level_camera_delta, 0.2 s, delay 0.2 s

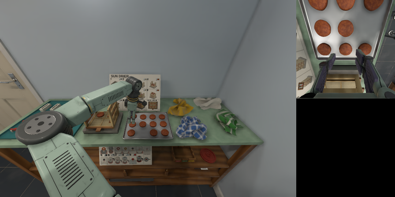R -107 467 480, -12 99 0, 1 0 -100, 57. Base. Camera 541, 0 55 84, 100 0 0

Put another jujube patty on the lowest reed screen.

R501531501 B500500500
